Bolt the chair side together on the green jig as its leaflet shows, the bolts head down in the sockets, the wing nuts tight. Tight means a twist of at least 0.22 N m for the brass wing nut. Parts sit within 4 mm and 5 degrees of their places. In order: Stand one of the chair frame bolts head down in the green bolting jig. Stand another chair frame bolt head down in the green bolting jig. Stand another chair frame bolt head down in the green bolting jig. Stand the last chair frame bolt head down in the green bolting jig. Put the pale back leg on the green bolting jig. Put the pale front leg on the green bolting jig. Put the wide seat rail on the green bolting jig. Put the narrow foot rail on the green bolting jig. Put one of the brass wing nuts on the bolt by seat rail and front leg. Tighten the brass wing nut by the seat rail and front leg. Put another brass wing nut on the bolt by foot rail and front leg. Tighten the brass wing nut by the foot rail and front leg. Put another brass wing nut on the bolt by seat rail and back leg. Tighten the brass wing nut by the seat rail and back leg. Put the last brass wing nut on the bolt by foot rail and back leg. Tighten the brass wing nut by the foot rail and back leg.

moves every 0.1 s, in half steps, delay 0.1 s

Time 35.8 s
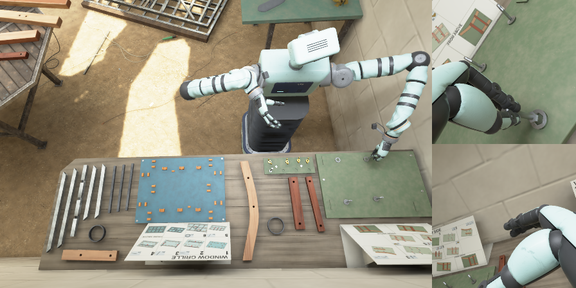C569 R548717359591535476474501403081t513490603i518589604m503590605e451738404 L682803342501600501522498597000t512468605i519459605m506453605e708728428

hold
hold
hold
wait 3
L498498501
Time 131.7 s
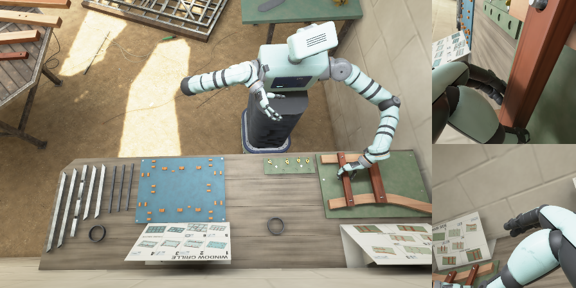C569 R550717367591535478476501403081t513490603i518589604m503590605e451738410 L643807314499584445600501500042t512490604i520435605m506435605e698774400

Lt501499500
hold
L499492502
L499470502
L492450506502502501500
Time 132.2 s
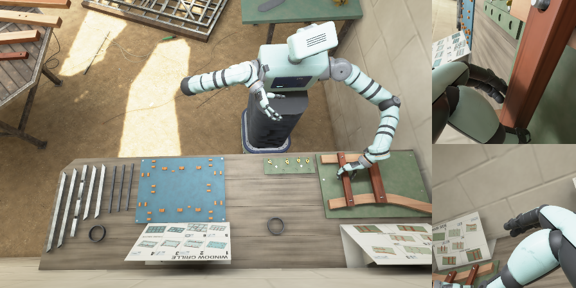C569 R550717367591535478476501403081t513490603i518589604m503590605e451738410 L643806314499584445600501500044t513489604i520433605m506433605e698773400

L458454524514518503500
L423468540530532504500
L404488546538540500500
L397506550540544494500
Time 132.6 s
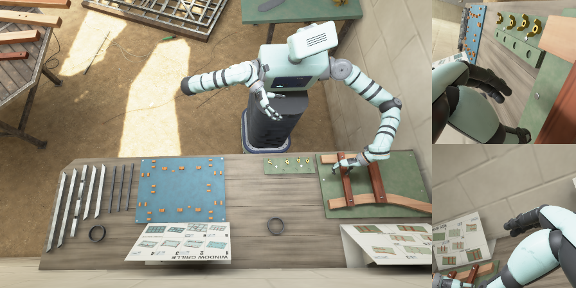C569 R550717367591535478476501403081t513490603i518589604m503590605e451738410 L631798320490591459599504484044t513489604i520433605m506433605e695769395

L396518552538544487500
L396526552535542482500
L399536550530540479500
L409542545525536477500
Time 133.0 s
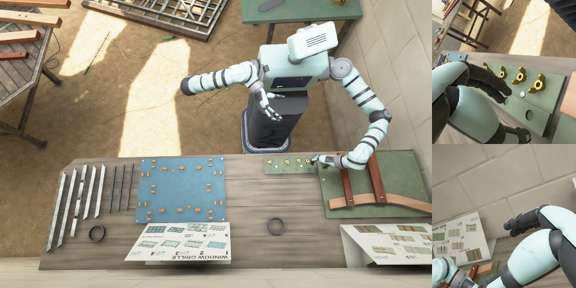C569 R550717367591535478476501403081t513490603i518589604m503590605e451738410 L608804331492599490589503454044t513489604i520433605m506433605e679768380

L446526530516522484500
L484504511
hold
hold
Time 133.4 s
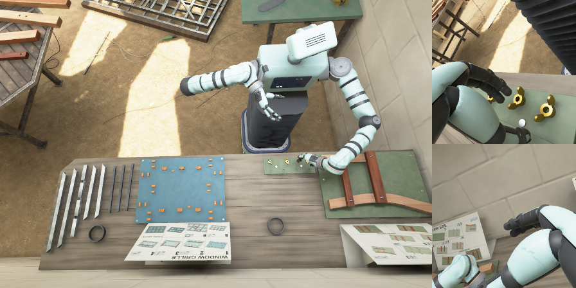C569 R549717367591535478476501403081t513490603i518589604m503590605e451738411 L598809336501600500582500442044t513489604i520433605m506433605e666768372

hold
L499498502
L499500502
hold
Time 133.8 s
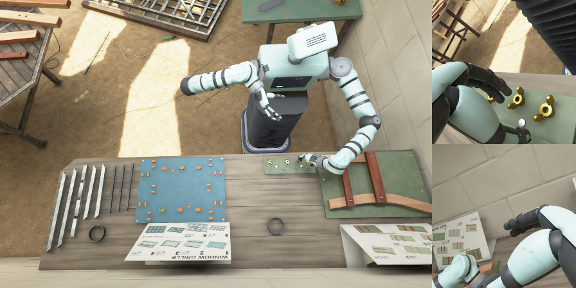C569 R550717367591535478476501403081t513490603i518589604m503590605e451738411 L598809336500600500582500443044t513489604i520433605m506433605e666768372

hold
hold
R503492505e498492506 L501490503
R502476507e499474515 L501476503e492484506
R501460509498500499500e500458519 L501458504497500501500e486474510
